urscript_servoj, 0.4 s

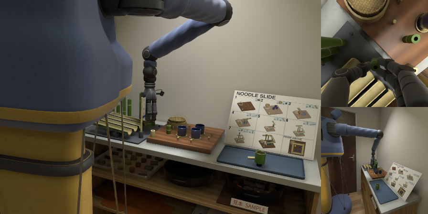R joints 91 25 -120 99 -63 -3 -48, 714 -98 888, -3 -2 -100, -85 -52 4, 10, tips 0 -18 176, 15 15 178, -15 15 177. Torso joints 861. Base. Camera -751 -500 1341, 94 22 -24, 23 -97 3
servoj([1.5903, 0.4283, -2.0890, 1.7351, -1.0962, -0.0439, -0.8336])
rq_move(239)
set_thumb([0.000, -0.018, 0.176])
set_index([0.015, 0.015, 0.178])
set_middle([-0.015, 0.015, 0.177])
set_torso([0.861])
set_base([0.000, 0.000, 0.0000])

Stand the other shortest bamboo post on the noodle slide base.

servoj([1.6513, 0.5261, -2.1146, 1.7664, -1.0922, 0.0114, -0.9575])
rq_move(255)
set_thumb([0.000, 0.003, 0.166])
set_index([0.015, -0.002, 0.171])
set_middle([-0.015, -0.003, 0.170])
set_torso([0.860])
set_base([0.000, 0.000, 0.0001])
